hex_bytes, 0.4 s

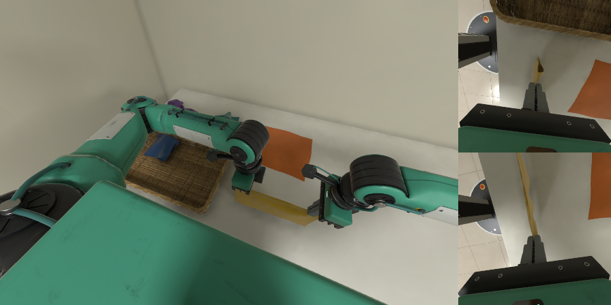R 236 473 157, -13 99 6, 37 -1 93, 2. L 54 470 228, 7 100 -3, 38 0 92, 2. Base. Head 22 52. Camera 623, 0 79 61, 100 0 0

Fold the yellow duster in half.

800800800800800800FFF800800800800800800F62800800800800800
